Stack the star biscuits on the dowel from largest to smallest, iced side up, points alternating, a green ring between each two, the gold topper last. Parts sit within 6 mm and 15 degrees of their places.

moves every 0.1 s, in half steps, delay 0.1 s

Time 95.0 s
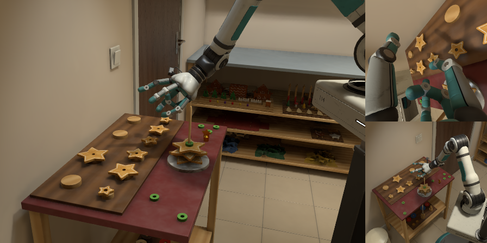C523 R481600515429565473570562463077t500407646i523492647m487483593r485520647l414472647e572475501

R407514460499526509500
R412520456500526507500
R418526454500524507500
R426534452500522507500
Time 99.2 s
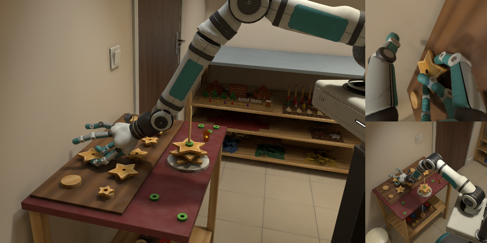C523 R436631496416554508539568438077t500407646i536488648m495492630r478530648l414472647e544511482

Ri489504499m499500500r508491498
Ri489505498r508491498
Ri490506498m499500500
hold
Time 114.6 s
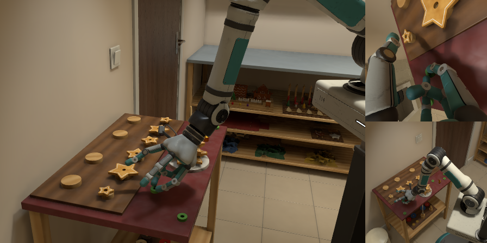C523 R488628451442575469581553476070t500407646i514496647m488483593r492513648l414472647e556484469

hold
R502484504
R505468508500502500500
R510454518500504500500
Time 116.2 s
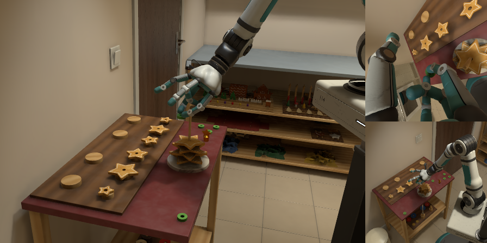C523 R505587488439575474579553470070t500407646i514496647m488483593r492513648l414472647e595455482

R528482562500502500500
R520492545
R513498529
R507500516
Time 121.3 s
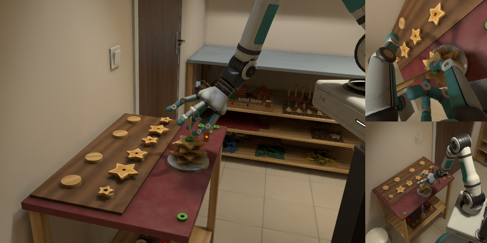C523 R512607503441578481579550463076t500407646i523493647m488483593r486520647l414472647e583464495

R515468491503528480500
R516474486505530480500
R511476481507532481500
R507478474506534483500
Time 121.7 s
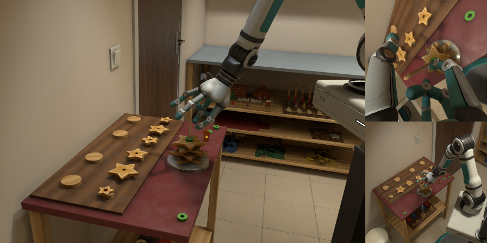C523 R515602501450587495575540448076t500407646i523493647m488483593r486520647l414472647e590457484

R502480471508532486500
R497488475508524491500
R495494478506514494500
R495498481505510496500
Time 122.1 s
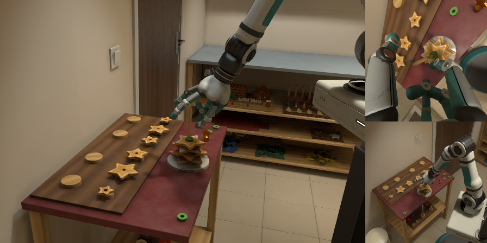C523 R515599495457590509567538436076t500407646i523493647m488483593r486520647l414472647e592455477

R494496482504510498500
R492494483504510500500
R492496483506510501500
R485500474509516501500
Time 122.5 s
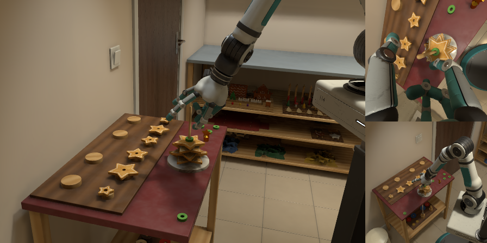C523 R513598492459590514563539433076t500407646i523493647m488483593r486520647l414472647e592455474

R469504458512524503500
R453510446516530505500
R442518446517530510500
R438526452517530515500
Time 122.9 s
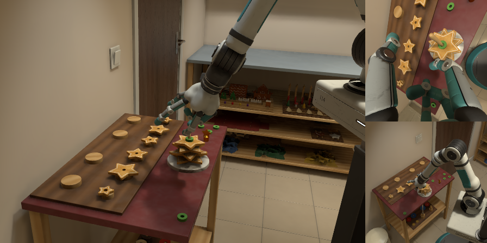C523 R505600483461587530549547427076t500407646i523493647m488483593r486520647l414472647e585458467

R434534462515530518500
R433538468514530520500
R433542471511528523500
R436544475510526525500
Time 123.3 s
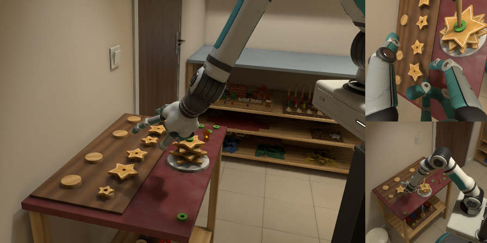C523 R488609474459576550521562424076t500407646i523493647m488483593r486520647l414472647e566474454

R436544478511524528500
R437544480510522530500
R440542482507520530500
R447536487504516528500
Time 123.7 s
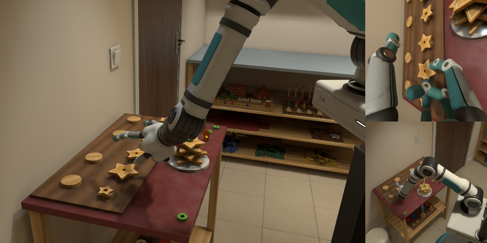C523 R476617470455564562498569427076t500407646i523493647m488483593r486520647l414472647e556487447

R458528488503512523500
R470520491501510517500
R482514496502506513500
R488508500500502507500
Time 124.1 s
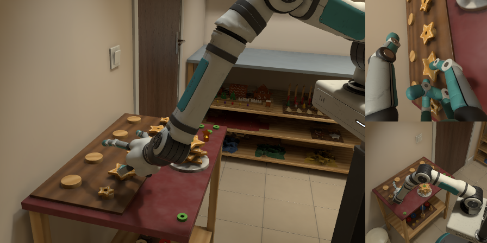C523 R467623468452555568479568430076t500407646i523493647m488483593r486520647l414472647e550503442

R497502501500500504500
R501498503
hold
hold
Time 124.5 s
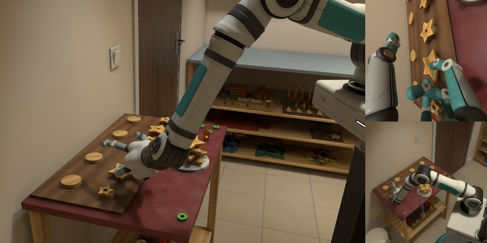C523 R466624467451554568478568430076t500407646i523493647m488483593r486520647l414472647e549504442

hold
hold
R501498503
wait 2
R502498504
hold
Ri508497499m500500507r494507500
Ri507497499m502504512r495507499
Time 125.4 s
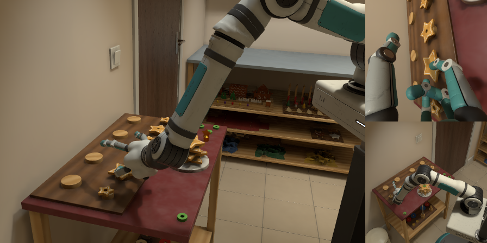C523 R466624468451554568478568430076t500407646i523493647m488483593r486520647l414472647e549503442

Ri508497499m503504513r495507499
Ri510497500m503504512r494509500
Ri509497501m502502509r495507501
Ri507498501m501501507
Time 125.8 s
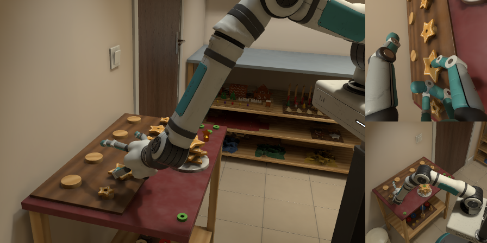C523 R466624468451554568478568430081t500407646i533489646m491487608r479529646l414472647e549503442

Rm501501506
Rm501501506r499501500
Rm501501506
Rm501501506
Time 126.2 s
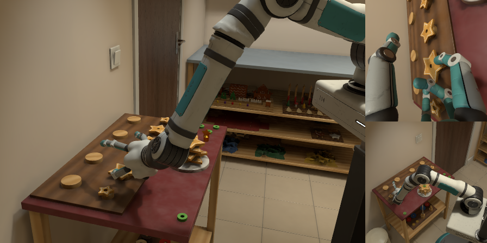C523 R466624468451554568478568430083t500407646i538488647m492488615r477533647l414472647e549503442

Rm501502506
Rm501502506
Rm501502506
R501500503m501502505
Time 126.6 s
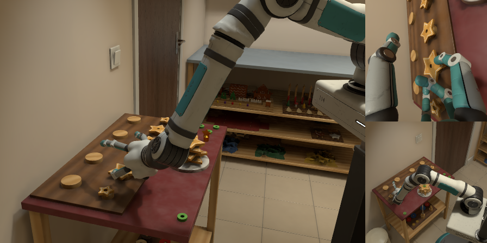C523 R466624468451554568478568430082t500407646i538488647m493490623r476533647l414472647e549503442

R494506513m501502505
R488512523m501502504
R488520523
R492524516
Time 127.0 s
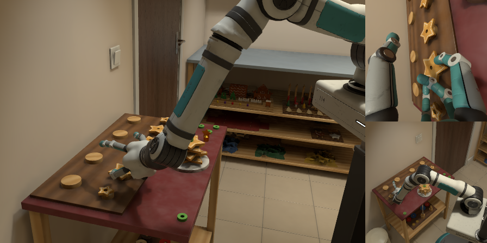C523 R465625470451554568478568430080t500407646i538488647m494492628r476533647l414472647e548505444

R498522511m500500501
R501514505
R502508501
hold
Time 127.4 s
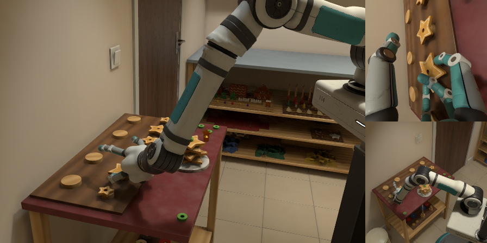C523 R463630472451554568478568430080t500407646i538488647m494492630r476533647l414472647e546509444

hold
hold
R502498504i491503501r505493501
hold
Ri490503500r505492500
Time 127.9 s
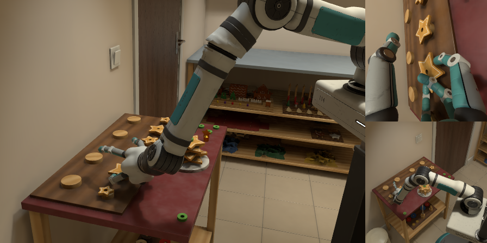C523 R463631472451554568478568430077t500407646i533489648m494492630r479529648l414472647e546510444

Ri490503499r506491499
Ri487505497r508490498
hold
Ri489506496
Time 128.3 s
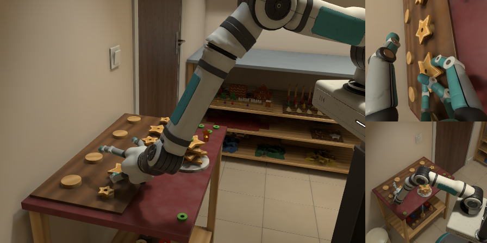C523 R463631472451554568478568430075t500407646i530488649m494492630r479526649l414472647e546510444

hold
Rr509492496
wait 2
R502488501
R502478501
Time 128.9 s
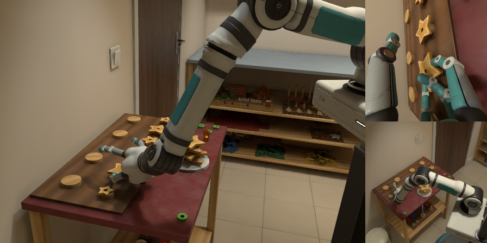C523 R463631472451554568478568430075t500407646i530488649m494492630r478526649l414472647e546510444

R504466505
R506464506
R504474505
R503490502
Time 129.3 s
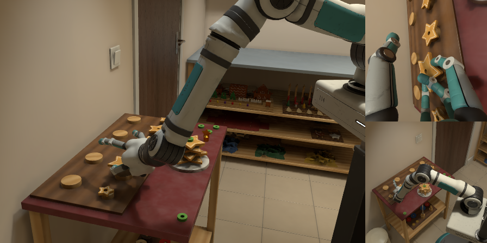C523 R464624472451554568478568430075t500407646i530488649m494492630r478526649l414472647e548504445

hold
hold
R502494504499498497500
R502490504499494495500
R502486504496490491500
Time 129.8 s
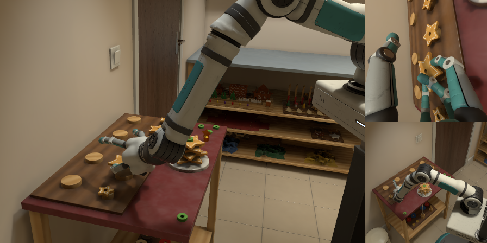C523 R464623472451555568479568430075t500407646i530488649m494492630r478526649l414472647e548503445

R502484504496486488500
R503480507492482486500
R505478508492478483500
R506474509493472481500
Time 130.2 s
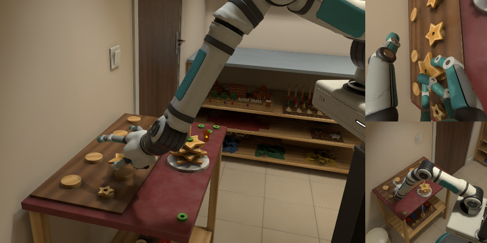C523 R464621473449561561492567426075t500407646i530488649m494492630r478526649l414472647e550497449

R508470510491470480500
R510468511490470482500
R512468512492468483500
R515468514491466485500
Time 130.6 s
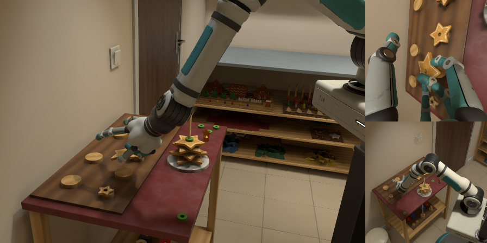C523 R466614474447573543521561423075t500407646i530488649m494492630r478526649l414472647e557483457

R516466517489466487500
R517464518491466488500
R521464520493466489500
R525464520492464490500
